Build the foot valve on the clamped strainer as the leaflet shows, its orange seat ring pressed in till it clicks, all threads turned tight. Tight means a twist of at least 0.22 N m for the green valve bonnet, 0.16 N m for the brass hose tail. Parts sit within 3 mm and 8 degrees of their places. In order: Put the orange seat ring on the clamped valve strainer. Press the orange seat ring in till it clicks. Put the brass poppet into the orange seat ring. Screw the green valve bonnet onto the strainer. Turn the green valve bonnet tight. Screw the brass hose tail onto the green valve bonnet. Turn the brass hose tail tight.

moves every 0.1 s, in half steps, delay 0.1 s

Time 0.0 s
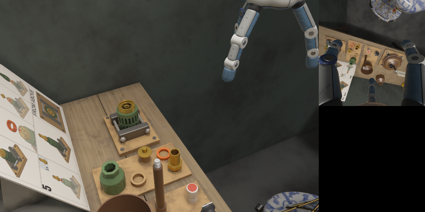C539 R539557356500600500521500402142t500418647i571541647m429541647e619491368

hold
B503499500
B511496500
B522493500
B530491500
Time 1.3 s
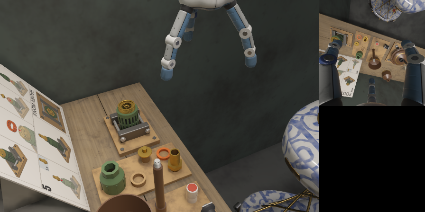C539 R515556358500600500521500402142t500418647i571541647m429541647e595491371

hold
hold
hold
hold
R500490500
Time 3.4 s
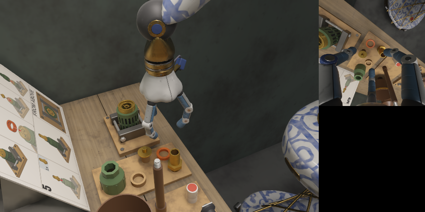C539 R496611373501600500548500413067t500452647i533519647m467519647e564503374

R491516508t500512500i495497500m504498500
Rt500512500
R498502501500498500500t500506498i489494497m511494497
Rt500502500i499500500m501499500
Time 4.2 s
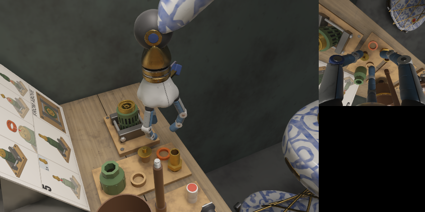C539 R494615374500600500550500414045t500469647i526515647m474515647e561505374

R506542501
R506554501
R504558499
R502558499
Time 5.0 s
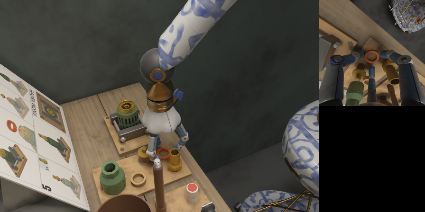C539 R495635374501600500550500414046t500469647i527515647m473516647e552513375

R500510500
hold
hold
Rt500503500i497498500m503499500
Rt500505500i495497500m505497500
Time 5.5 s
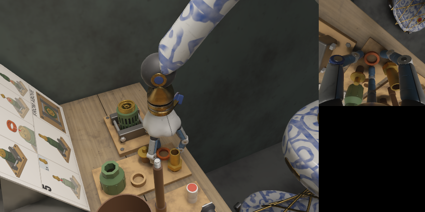C539 R495637374500600500550500414046t500469647i527515647m473515647e550514375

Rt500505500
Rt500505500i495497500m505497500
Rt500505500i495497500m505497500
Rt500503499i496498499m503498499
Rt500505497i492495496m508496496
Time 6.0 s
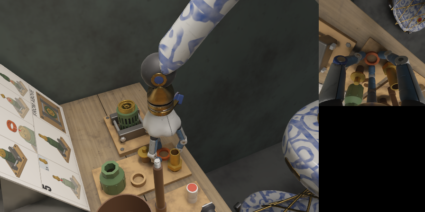C539 R495637374500600500550500414036t500475647i522513648m477513648e551514375

Rt500507497i490495495m509495495
Ri491495496m509495496
hold
hold
R500488500
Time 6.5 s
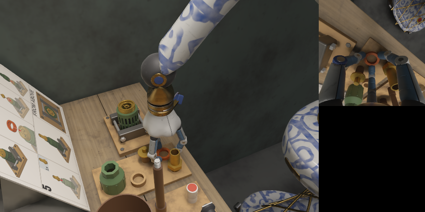C539 R495637374500600500550500414034t500475647i521512647m478513646e550514375

R500476500
R501462502
R500448500
R500434500
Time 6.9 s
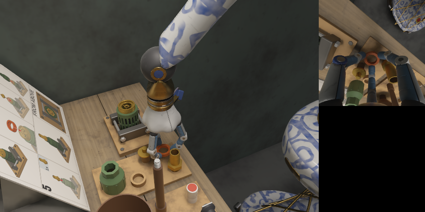C539 R495632374500600500550500414034t500475647i521512647m478512646e553512375

R496424505
R478424524
R458428545e504498509
R445438558
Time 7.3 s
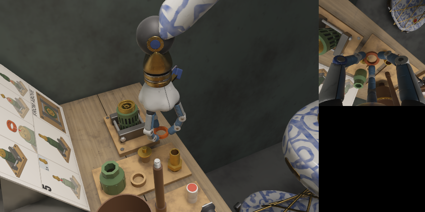C539 R493616376500600500550500414034t500475647i521512647m478512646e560506376

R439448564
R437460568
R439472564
R449484553
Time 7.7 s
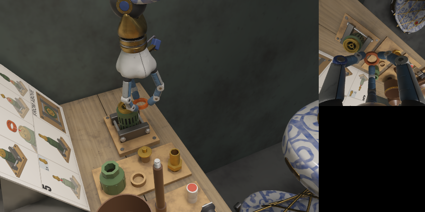C539 R480604390501600500550500414034t500475647i521512647m478512646e555511381

R461496543
R474508527
R487512513
R496508505
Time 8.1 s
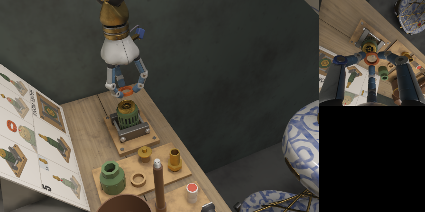C539 R471602400501600500550499414034t500475647i521512647m478512646e548518385

hold
R500500500
hold
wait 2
R498508501
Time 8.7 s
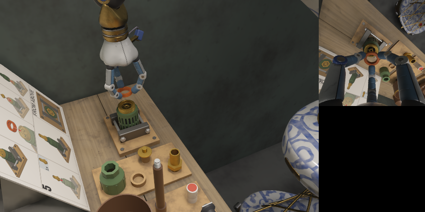C539 R471603400500600500550500414034t500475647i521512647m478512646e548519385

R498520501
R498530501
R498536501
R500532500
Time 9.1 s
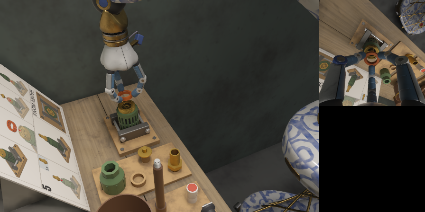C539 R470608400500600500550500414034t500475647i521512647m478512646e546520386

R500524500
R502514499
R500510500m507495497
hold
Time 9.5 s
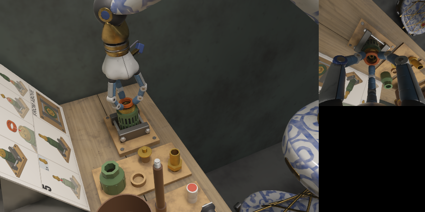C539 R470613400500600500550500414034t500475647i521512647m478512646e545522386

hold
hold
Rt500503499i496497499m504498499
Rt500499500i500499500m501500500
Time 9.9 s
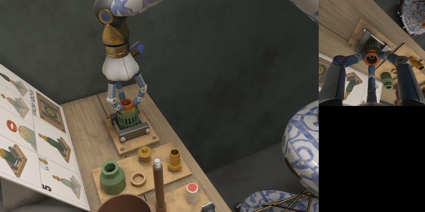C539 R470614400500600500550500414034t500475647i521512647m478512646e545522386

Ri501500500m499501500
Rt500498500i501501500m499501500
Rt500498500i502501500m498501500
Rt500497500i502502500m498501500
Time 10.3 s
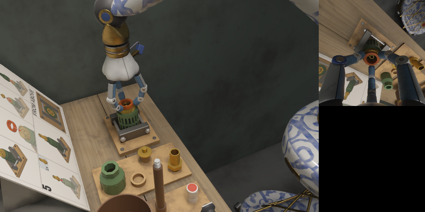C539 R470614400500600500550500414038t500473647i523513647m476513647e545522386

Rm498501500
Ri502502500
Rm499501500
hold
R500498500
R500492500
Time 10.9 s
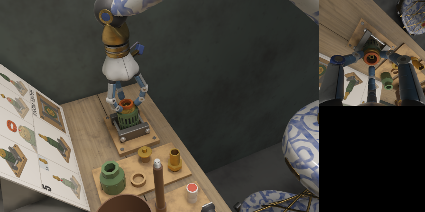C539 R470614400500600500550500414044t500470647i526515647m474515647e545522386

R500486500
R500486500
R500490500
hold
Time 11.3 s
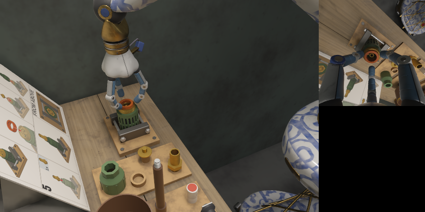C539 R470611400500600500550500414044t500470647i526515647m474515647e546521386

hold
Rt500504500i497498500m503499500
Rt500509500i492495500m508496500
Rt500508500i494496500m506497500
Rt500508497i489493495m510494496
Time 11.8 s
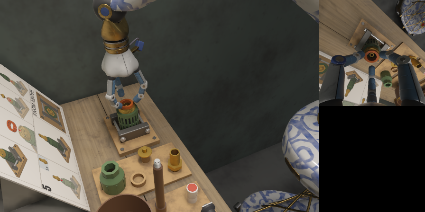C539 R470611400500600500550500414038t500474647i523514647m476514647e546521386

Rt500502500i497498500m502499500
Rt500504500i497498500m504498500
Rm501499502
Rt500503499i495497498m504498499
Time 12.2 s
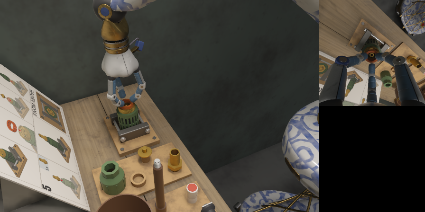C539 R470611400500600500550500414024t500480646i516509646m482510646e546521386

Rt500513494i483490491m516491491
Rt500500501i500500501m501499500
Rt500498502i504502502
R500504500
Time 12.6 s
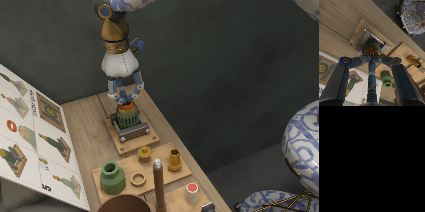C539 R470611400500600500550500414003t500489643i507504642m492505642e546521386

R500510500t500497501m496502502
R500514500
R500516500
R500520500i501501501
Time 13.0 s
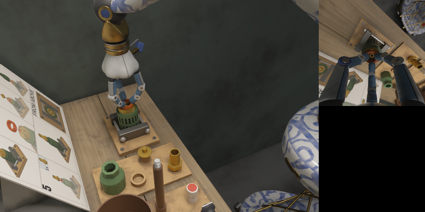C539 R470612400500600500550500414017t500484646i514508646m486508646e545521386

R500524500
Rt500498501m498501501
hold
Rm498501502
Rt500497501i502501502
Rm497501502
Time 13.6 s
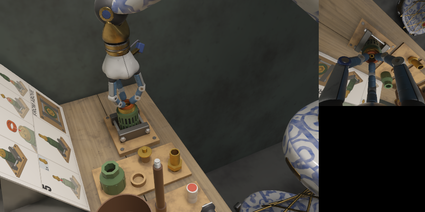C539 R470613400500600500550501414017t500484646i514508646m486508646e545522386

R500512500t500497502
R501498497t500494502i504503502m494503502
R506480484t500494502i505504502
R514466464
R527478436t500500499i501500500m500501500
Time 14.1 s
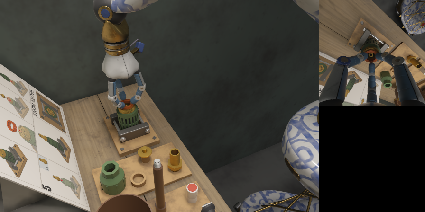C539 R471611399500600500550500414025t500479647i517510647m482510647e546520385

R536500416t500502499i499499499m502499499
R536518414500502500500
R533528423
R527530439
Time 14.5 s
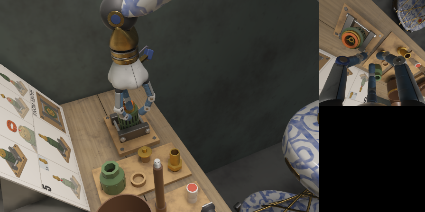C539 R478610382500600501550501413025t500479647i518510647m482510647e552513378

R521528452
R513520470
R508514483
hold
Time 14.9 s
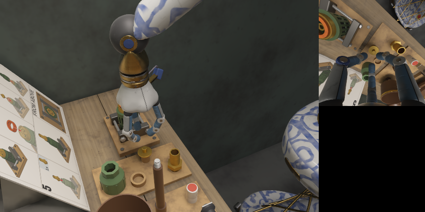C539 R483616372500600501550501413025t500480647i518510647m483510647e553512374

R501500497
hold
hold
R500510500
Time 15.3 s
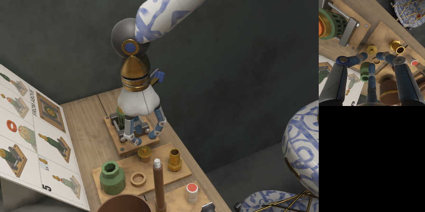C539 R483617370500600500550500413025t500480647i518510647m483510647e553512373

R500520500e493508493
R499530498e487512492
R502538499
R500536500
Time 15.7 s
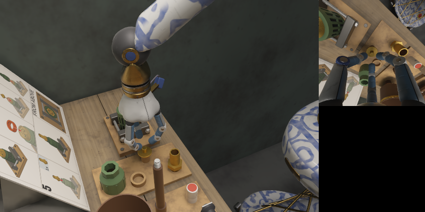C539 R483622370500600500550500413025t500480647i518510647m483510647e551514372

R500528500
R500520500
R500514500
hold
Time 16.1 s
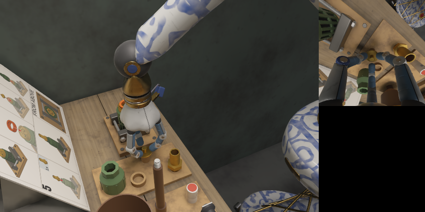C539 R483628370500600500550500413025t500480647i518510647m483510647e549516372

hold
Rt500503500i497498500m502499500
Rt500505500i495497500m504498500
Rt500505500m504498500
Rt500505500i495497500m504497500
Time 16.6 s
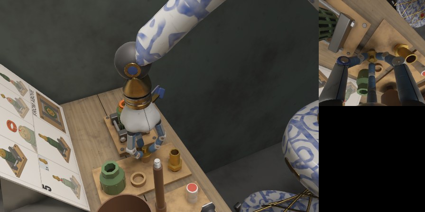C539 R483628370500600500550500413020t500482647i516509647m484509647e548517372

Rt500505500i495497500m504497500
Rt500505500i495497500m504497500
Rt500501500i499500500m505498500
Rt500502499i497498498m502500499
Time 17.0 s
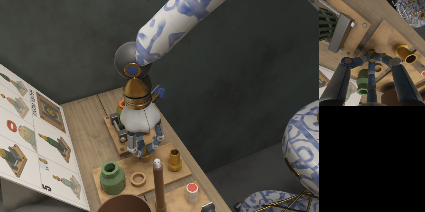C539 R483628370500600500550500413010t500487647i511507648m488506647e548516372

Rt500505497i493496496m505497497
Rt500508496i490494494m508496495
hold
hold
R501490502m507496496
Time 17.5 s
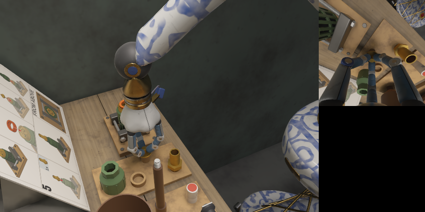C539 R483628370500600500550500413009t500488647i511506647m489506646e548517372

R501478502
R502464499
R500450500
R500438500
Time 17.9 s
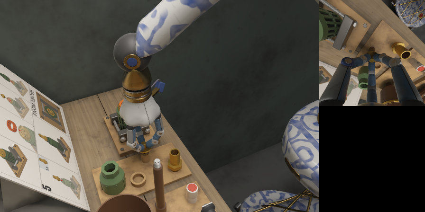C539 R483622370500600500550500413008t500488647i510506647m489506646e550514372

R499430506
R489426527
R478430550t500508496i490493494m509495495
R469440569t500509496i489492494m510494494
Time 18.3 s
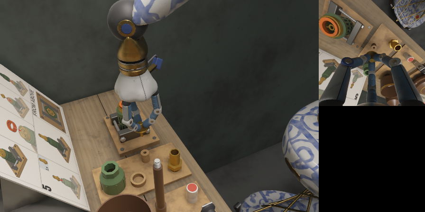C539 R482607374500600500550500413008t500488647i510506647m489506646e555510374

R466450578m511494494
R467464580i488492493
R471476575
R474488563
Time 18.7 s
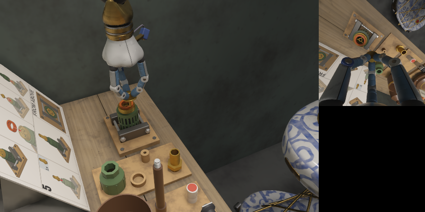C539 R474597391500600500550500413008t500488647i510506647m490506646e553512380

R479500548
R486510529
R493512514
R499506506
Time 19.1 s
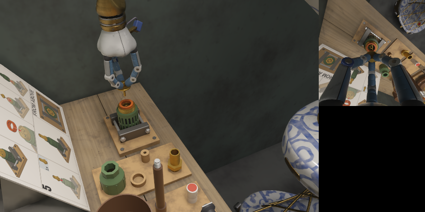C539 R470597400500600500550500413008t500488647i510506647m490506646e549517385

hold
Rt500508496i490493494m509495495
Rt500507497i492494496m507496497
R499502498i492494495m507496496
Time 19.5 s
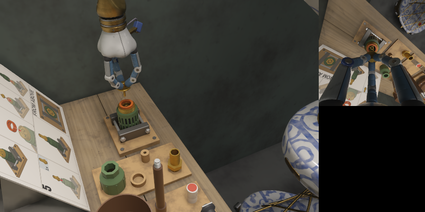C539 R470598400500600500550500413008t500488647i510506647m490506646e549518386

R500510500
R502520499
R503530501
R501534502
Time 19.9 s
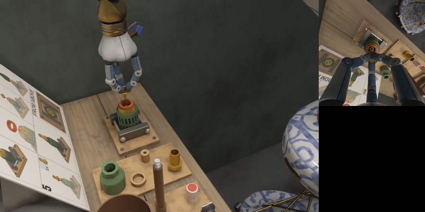C539 R470601400500600500550500413008t500488647i511506647m489506646e548518386

R500530500
R500522500
R500520500
R500520500
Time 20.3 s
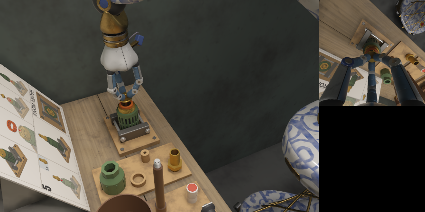C539 R470608400500600500550500413008t500488647i511506647m489506646e547520386

R500518500
R500514500
hold
hold
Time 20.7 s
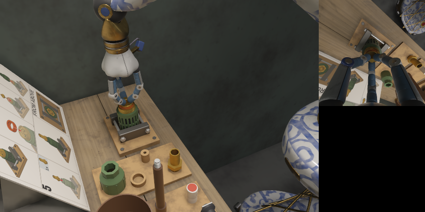C539 R470611400500600500550500413008t500488647i511506647m489506646e546521386

R500502500t500506497i494495496m506497497
Rt500502499i498498499m502499499
Rt500499500i501500500m499500500
Rt500498500i501501500m499501500
Rt500498500i502501500m498501500
Rt500497500i502501500m498501500
Rt500494500i506503500m495503500
Rt500493500i506504500
Rt500493500i506504500m496503500
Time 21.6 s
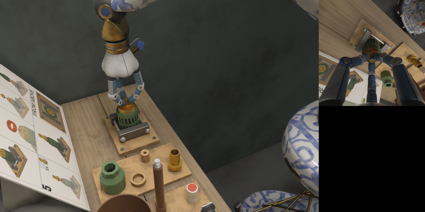C539 R470611400500600500550500413015t500485646i513508646m487507646e546521386

Rt500498500i505503501m496503501
Rt500501500
Ri500499500m497502501
Ri498499500
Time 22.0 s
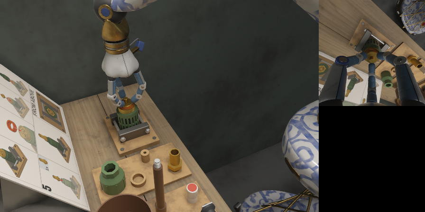C539 R470611400500600500550500413026t500479647i519511647m483510646e546521386

Rm501500500
Ri498499500m502499500
R500498500
R500490500
R501478497500498500500t500497500i502501500m498501500
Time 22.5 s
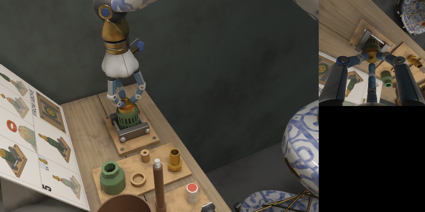C539 R470611400500600500550500413024t500480647i517510647m483510647e546521386

R499466488500494500500t500491500i507504500m493504500
R497462473500488500500t500486500i512507500m488507500
R494472444500480500500i511506500m489506500e503490472
R491486417499472498500
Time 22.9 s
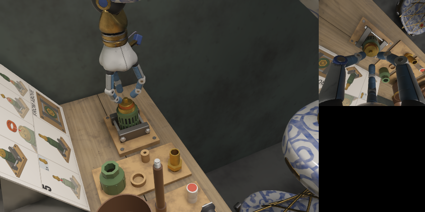C539 R470605398500600500554500416037t500473647i522513647m478513647e547519385

R488502407499470498500
R488512407500470500500
R489518404500470500500
R489522404500470500500
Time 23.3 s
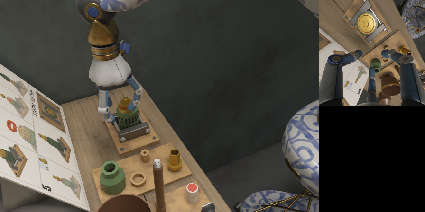C539 R468604378500600500571500430052t500466647i529517647m471517647e546519377

R488524414500472500500
R490524427498476501500
R493522440498480501500
R496520455500484500500
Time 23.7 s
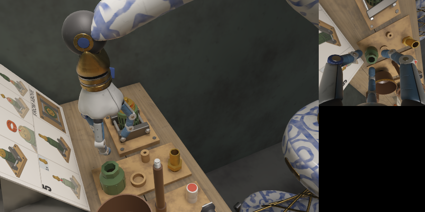C539 R466610359500600500584500446052t500466647i529517647m470517647e543523370

R496514469500488500500
R497508481
R500504493498498501500
hold
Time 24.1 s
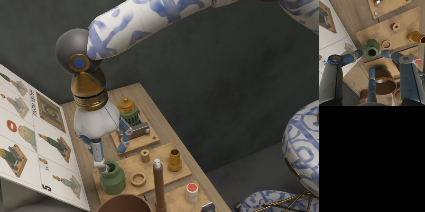C539 R465613351500600500589500454052t500466647i529517647m470517647e541526367

hold
hold
R500508500
R500518500
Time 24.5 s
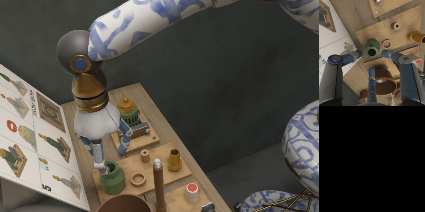C539 R465613351500600500589500455052t500466647i529517647m470517647e541526367

R499528503
R499536503
R501534502
R500526500
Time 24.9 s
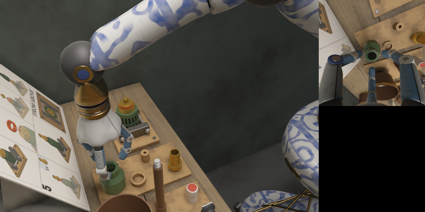C539 R465619351500600500589500454052t500466647i529517647m470517647e539528367

R500518500
R500514500
hold
hold
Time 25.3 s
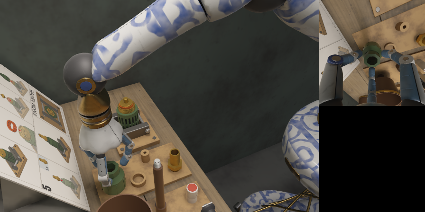C539 R465624351500600500589500454052t500466647i529517647m470517647e538530367

Rt500503500i497498500m503498500
R500500500t500505500i495497500m505497500
Rt500505500
Rt500505500i495497500m505497500
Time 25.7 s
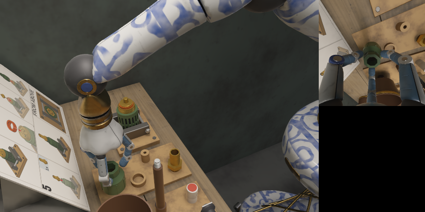C539 R465624351500600500589500454045t500469647i527515647m473515647e538530367

Rt500505500i495497500m505497500
Rt500505500i495497500m505497500
Rt500502500i500500499m505497500
Rt500504498i493496497m506496497
Rt500509496i487493494m512493494
Rt500510496i486492494
